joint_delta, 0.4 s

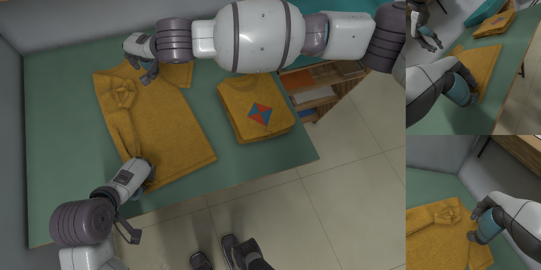R joints 68 35 -81 103 26 -58 53, 698 2 123, 14 1 -99, 90 41 13, 36, tips 21 30 153, 30 86 154, 6 86 154. L joints -9 14 -5 129 32 -73 -29, 398 128 27, 4 -4 -100, -73 68 -6, 16, tips 21 -39 153, 30 -77 155, 6 -75 154. Torso joints 554. Base. Camera 212 43 721, 34 -17 -93, -42 -91 2

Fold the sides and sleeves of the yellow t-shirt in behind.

R500500500500500500500501t500500500i500500500m500500500 L498502502501502500500488t500496500i500508500m500508500 B500500500
